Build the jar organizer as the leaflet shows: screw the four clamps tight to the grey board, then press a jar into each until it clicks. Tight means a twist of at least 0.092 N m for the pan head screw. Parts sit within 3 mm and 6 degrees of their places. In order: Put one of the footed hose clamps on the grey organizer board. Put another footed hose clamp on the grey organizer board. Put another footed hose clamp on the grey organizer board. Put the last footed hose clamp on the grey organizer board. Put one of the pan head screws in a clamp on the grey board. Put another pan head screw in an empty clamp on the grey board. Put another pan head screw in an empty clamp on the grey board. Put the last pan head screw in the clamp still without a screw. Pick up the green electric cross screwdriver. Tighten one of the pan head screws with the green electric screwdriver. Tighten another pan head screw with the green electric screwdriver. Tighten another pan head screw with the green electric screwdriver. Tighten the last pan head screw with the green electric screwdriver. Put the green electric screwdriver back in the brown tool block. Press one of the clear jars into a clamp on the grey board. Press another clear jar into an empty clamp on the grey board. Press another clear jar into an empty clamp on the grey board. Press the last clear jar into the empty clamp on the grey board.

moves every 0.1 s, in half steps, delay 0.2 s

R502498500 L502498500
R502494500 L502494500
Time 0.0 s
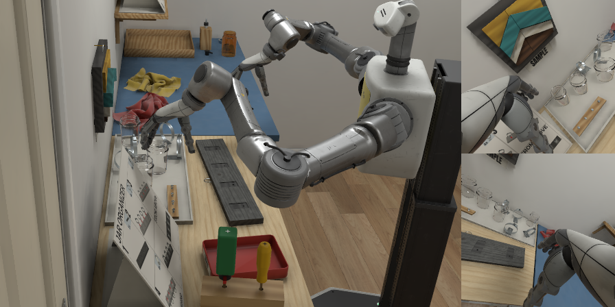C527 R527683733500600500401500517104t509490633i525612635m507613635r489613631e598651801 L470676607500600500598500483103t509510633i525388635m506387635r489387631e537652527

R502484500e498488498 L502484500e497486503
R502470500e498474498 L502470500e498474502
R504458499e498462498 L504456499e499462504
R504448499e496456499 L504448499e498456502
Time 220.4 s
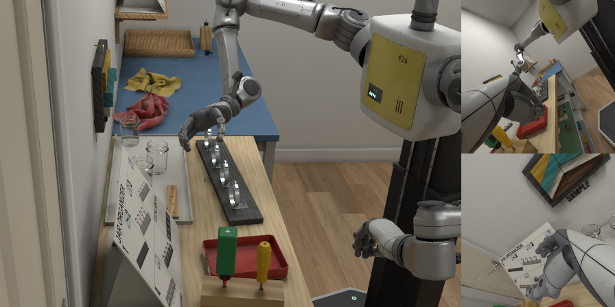C527 R494666587500525403402520505071t512508634i525595636m506595635r489596631e507599704 L588691517482588544533547418000t519447632i524439636m506451632r489445631e682638495

R537526398503494512500e495528380 Lt502479489
R538530400502496510500 Lt502479489
R538538402502496510500 Lt502479489
R537546406502496510500 Lt502479489
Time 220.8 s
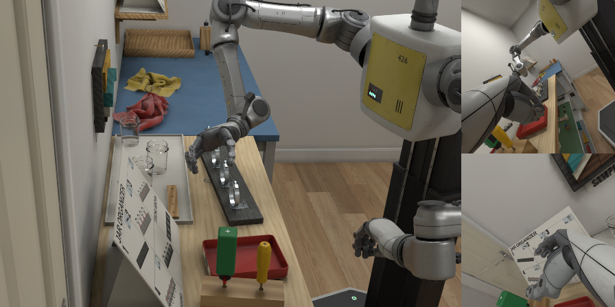C527 R500671568503526404401512501071t512508634i525595636m506595635r489596631e505605681 L588691517482588544533547418000t519447632i524439636m506451632r489445631e682638495

R536554410502498510500 Lt502479489
R531560418502500510500 Lt502479489
R526566431504502507500 Lt502479489
R519562447504504507500 Lt502479489
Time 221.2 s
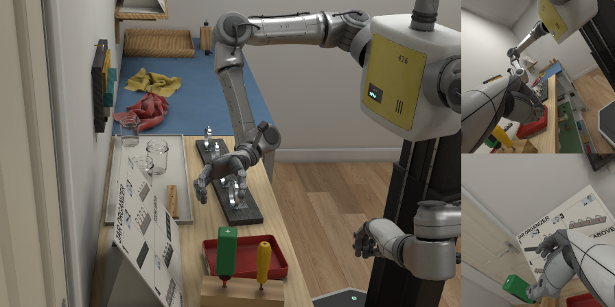C527 R507682548502528404400504499071t512508634i525595636m506595635r489596631e509617660 L588691517482588544533547418000t519447632i524439636m506451632r489445631e682638495

R511552467503504505500 Lt502479489
R506536482503504503500 Lt502479489
R505516495 Lt502479489
Lt502479489
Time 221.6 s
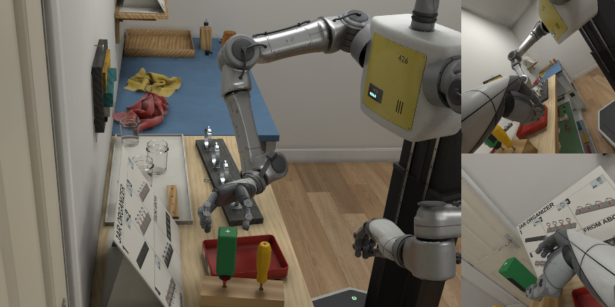C527 R509694539499531405400500501071t512508634i525595636m506595635r489596631e514626649 L588691517482588544533547418000t519447632i524439636m506451632r489445631e682638495

Lt502479489
R500500502 Lt502479489
Lt502479489
Lt502479489
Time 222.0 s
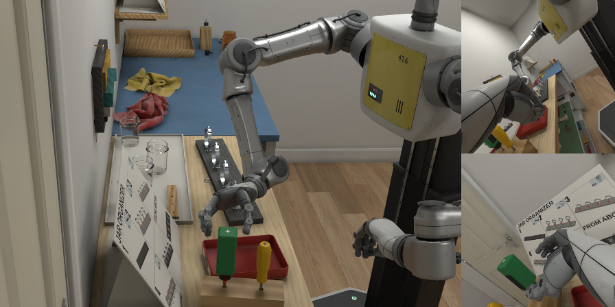C527 R510694539498531405400500501071t512508634i525595636m506595635r489596631e515627649 L588691517482588544533547418000t519447632i524439636m506451632r489445631e682638495

Lt502479489
Lt502479489
Lt502479489
Lt502479489
Lt502479489
Lt502479489
Lt502479489
Lt502479489
Lt502479489
Lt502479489
Lt502479489
Lt502479489
Lt502479489
Lt502479489
Lt502479489
Lt502479489
Lt502479489
Lt502479489
Lt502479489
Lt502479489
Lt502479489
Lt502479489
Lt502479489
Lt502479489
Lt502479489
Lt502479489
Lt502479489
Lt502479489
Lt502479489
R502500498 Lt502479489
R502504483 Lt502479489
R503508467 Lt502479489
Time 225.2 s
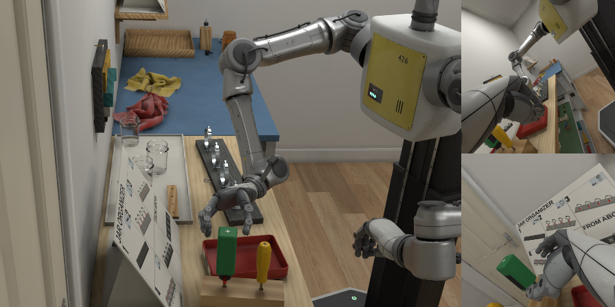C527 R510694539498531405400500502071t512508634i525595636m506595635r489596631e515627649 L588691517482588544532547418000t519447632i524439636m506451632r489445631e682638495

R502512454 Lt502479489
R502512451500502500500 Lt502479489
R500512451 Lt502479489
R499510459 Lt502479489
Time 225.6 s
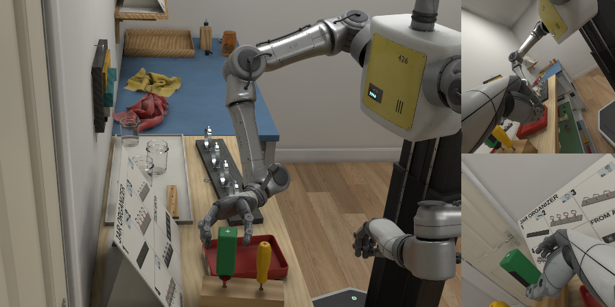C527 R510697529498531405400500502071t512508634i525595636m506595635r489596631e519632642 L588692517482588544533547418000t519447632i524439636m506451632r489445631e682638495

R502508471 Lt502479489
R502506481 Lt502479489
R499504486 Lt502479489
R500502490 Lt502479489
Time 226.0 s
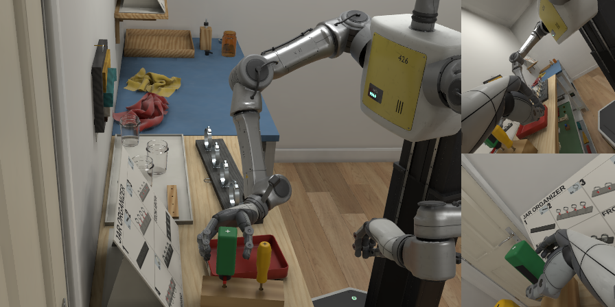C527 R510700522498531405400500502071t512508634i525595636m506595635r489596631e523635637 L588691517482588544532547418000t519447632i524439636m506451632r489445631e682638495

Lt502479489
Lt502479489
Rt500501500m500499500r500498500 Lt502479489
Rt501504500i500496500m500495500r500495500 Lt502479489
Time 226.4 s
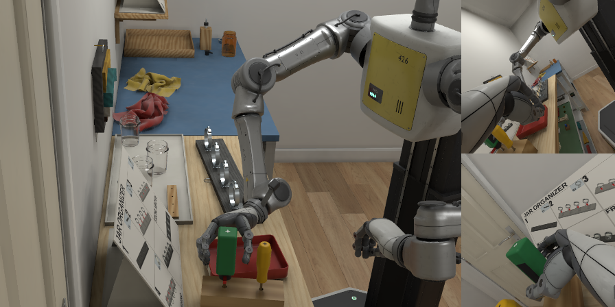C527 R509700520498531405400500502070t512508634i525595636m506594635r489595631e524636635 L588691517482588544533547418000t519447632i524439636m506451632r489445631e682638495

Rr500495500 Lt502479489
Rt501504500i500496500m500495500r500495500 Lt502479489
Rt501504500i500496500m500495500r500495500 Lt502479489
Rt501504500i500496500m500495500r500495500 Lt502479489
Rt501504500i500495500m500495500r500495500 Lt502479489
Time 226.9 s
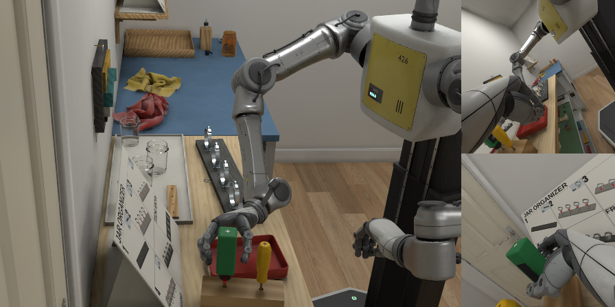C527 R509700520498531405400500502059t512513634i525589636m506587635r489588631e524636635 L588691517482588544533548418000t519447632i524439636m506451632r489445631e682638495

Rt501504500i500495500m500495500r500495500 Lt502479489
Rt501504500i500495500m500495500r500495500 Lt502479489
Rt501504500i500495500m500495500r500495500 Lt502479489
Rt501504500i500495500m500495500r499495500 Lt502479489
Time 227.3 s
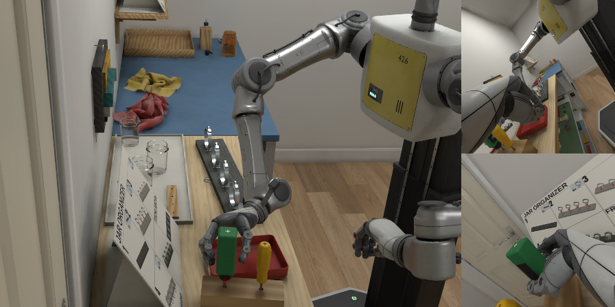C527 R509700520498531405400500502049t513517634i525584636m506582635r489582631e524636635 L588691517482588544532547418000t519447632i524439636m506451632r489445631e682638495

Rt501504500i500494500m500495500r499495500 Lt502479489
Rt501504500i500494500m500495500r500496500 Lt502479489
Rt501504500i500494500m501500500r500499500 Lt502479489
Ri500497499m500498499 Lt502479489
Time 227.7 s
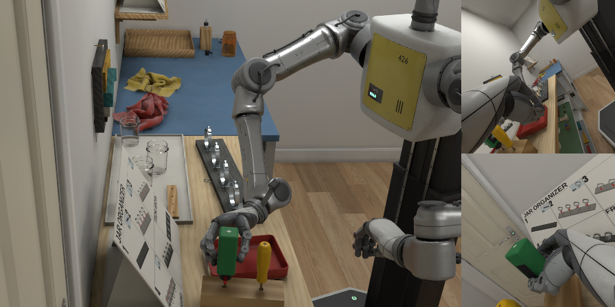C527 R509700520498531405400500502040t514521634i525577636m506577636r488577631e524636635 L588691517482588544532547418000t519447632i524439636m506451632r489445631e682638495

Rt501516497i499492498m500495498r500498500 Lt502479489
Rt502526493i499486496m500492497r500497499 Lt502479489
Rt503530491i499484495m500491497r500496499 Lt502479489
Rt503530491i499483495m500490497r500495499 Lt502479489
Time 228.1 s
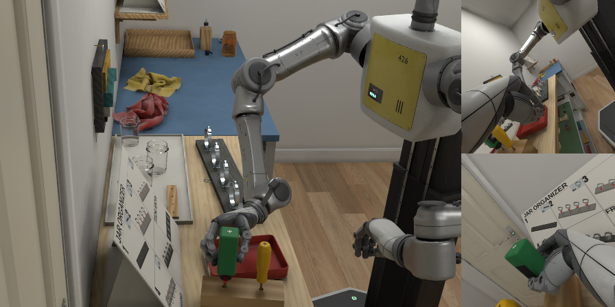C527 R509700520498531405400500502037t514523634i525576635m507576635r489577631e524636635 L588691517482588544532548418000t519447632i524439636m506451632r489445631e682638495

Rt503529491r500496499 Lt502479489
Rt503529491 Lt502479489
Rt503530491 Lt502479489
R503496503t503530491 Lt502479489
Rt503530491 Lt502479489
Rt503530491 Lt502479489
Rt503530491 Lt502479489
Rt503530491 Lt502479489
Rt503530491 Lt502479489
Rt503530491 Lt502479489
Rt503530491 Lt502479489
Rt503530491 Lt502479489
Rt503530491 Lt502479489
Rt503530491 Lt502479489
Rt503530491 Lt502479489
Rt503530491 Lt502479489
Rt503530491 Lt502479489
Rt503530491 Lt502479489
Rt503530491 Lt502479489
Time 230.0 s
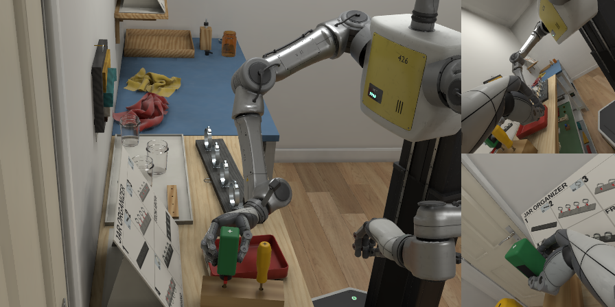C527 R510700520498531405400500502036t514523634i525575635m507576635r489577631e524636635 L588691517482588544532547418000t519447632i524439636m506451632r489445631e683638495

Rt503530491 Lt502479489
Rt503530491 Lt502479489
Rt503530491 Lt502479489
Rt503530491 Lt502479489
Rt503530491 Lt502479489
Rt503530492 Lt502479489
Rt503530492 Lt502479489
Rt503530491 Lt502479489
Rt503530491 Lt502479489
Rt503530491m499490498 Lt502479489
Rt503530491 Lt502479489
Rt503530491 Lt502479489
Rt503530491 Lt502479489
Rt503530491 Lt502479489
Rt503530491 Lt502479489
Rt503530491 Lt502479489
Rt503530491 Lt502479489
Rt503530491 Lt502479489
Rt503530491m500490497 Lt502479489
Rt503530491 Lt502479489
Rt503530491 Lt502479489
Rt503530491 Lt502479489
Rt503530491 Lt502479489
Rt503530491 Lt502479489
Rt503530491i498483496 Lt502479489
Rt503530491 Lt502479489
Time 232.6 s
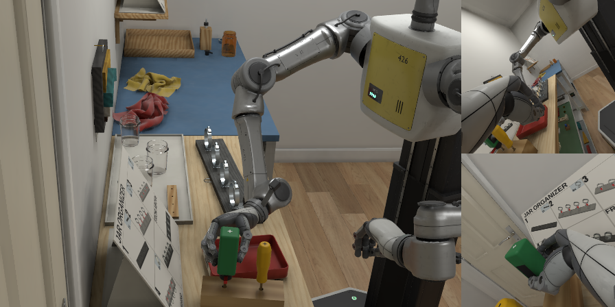C527 R510700520498531405400500502036t514523634i525575636m507576636r489577631e524636635 L588691517482588544533547418000t519447632i524439636m506451632r489445631e683638495

Rt503530491 Lt502479489
Rt503530491i498483495 Lt502479489
Rt503530491 Lt502479489
Rt503530491 Lt502479489
Rt503530491 Lt502479489
Rt503530491 Lt502479489
Rt503530491 Lt502479489
Rt503530491 Lt502479489
Rt503530491 Lt502479489
Rt503530491 Lt502479489
Rt503530491 Lt502479489
Rt503530491 Lt502479489
Rt503530491 Lt502479489
Rt503530491 Lt502479489
Rt503530491 Lt502479489
Rt503530491 Lt502479489
Rt503530491 Lt502479489
Rt503530491 Lt502479489
Rt503530491 Lt502479489
Rt503530491 Lt502479489
Rt503530491 Lt502479489
Rt503530491r501496499 Lt502479489
Rt503530491 Lt502479489
Rt503530491 Lt502479489
Rt503530491 Lt502479489
Rt503530491 Lt502479489
Rt503530491 Lt502479489
Rt503530491 Lt502479489
Rt503530491 Lt502479489
Rt503530491 Lt502479489
Rt503530491 Lt502479489
